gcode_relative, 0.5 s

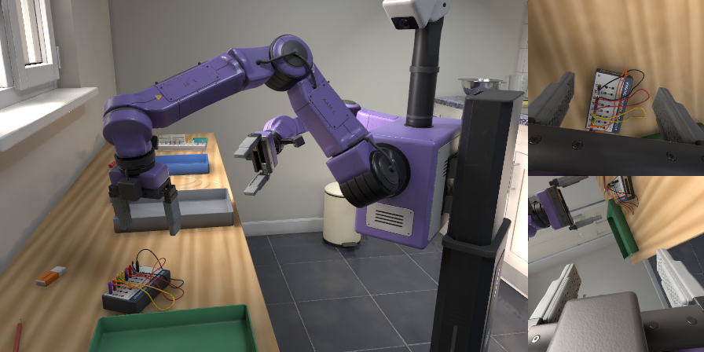R 353 292 161, -16 94 -31, -2 -32 -95, 94. L 368 574 125, 7 -20 -98, -94 -34 0, 94. Camera -269 1091 459, 56 -78 -29, -81 -58 0

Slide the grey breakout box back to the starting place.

T2 G91 G1 X0.1 Y-0.8 Z0.8
